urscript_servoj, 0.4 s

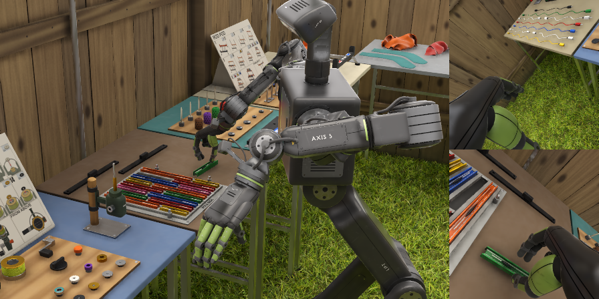R joints 71 101 -106 137 24 -61 95, 300 -419 846, 0 0 -100, 83 -55 0, 28, tips 15 26 124, 23 68 125, 6 68 125, -10 41 66, -22 39 59. L joints 48 129 -50 127 81 -55 58, 289 528 1059, 1 0 -100, -76 -65 0, 96, tips 15 12 123, 21 -106 124, 4 -106 125, -13 -107 122, -28 -104 102. Torso joints 410. Base. Camera 340 1672 1753, -4 -92 -39, -100 4 1
servoj([1.2316, 1.7565, -1.8498, 2.3974, 0.4103, -1.0692, 1.6576]) # right
rq_move(182) # right
set_thumb([0.015, 0.026, 0.124]) # right
set_index([0.023, 0.068, 0.125]) # right
set_middle([0.006, 0.068, 0.125]) # right
set_ring([-0.010, 0.041, 0.066]) # right
set_little([-0.022, 0.039, 0.059]) # right
servoj([0.8382, 2.2458, -0.8797, 2.2099, 1.4175, -0.9613, 1.0156]) # left
rq_move(0) # left
set_thumb([0.015, 0.012, 0.123]) # left
set_index([0.021, -0.106, 0.124]) # left
set_middle([0.004, -0.106, 0.125]) # left
set_ring([-0.013, -0.107, 0.122]) # left
set_little([-0.028, -0.104, 0.102]) # left
set_torso([0.410])
set_base([0.000, 0.000, 0.0000])

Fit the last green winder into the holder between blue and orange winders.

servoj([1.2195, 1.7323, -1.8688, 2.3814, 0.3787, -1.0700, 1.6966]) # right
rq_move(181) # right
set_thumb([0.015, 0.025, 0.124]) # right
set_little([-0.021, 0.039, 0.059]) # right
